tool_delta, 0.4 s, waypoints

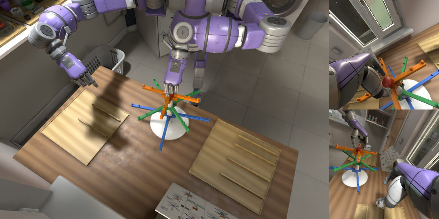R -303 602 497, 25 97 7, 63 -10 -77, 29, tips 15 16 125, 15 77 125, 6 43 74, -10 40 66. L 17 617 464, -1 100 0, 27 0 96, 24, tips 15 -20 124, 15 -74 125, 7 -43 74, -10 -40 66. Base. Camera 918, -1 86 51, 100 1 0

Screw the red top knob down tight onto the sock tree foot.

R500500500500500500501t500500500i500501500m500501500r500500500 L500500500501500402499t500500500i500500500m500500500r500500499
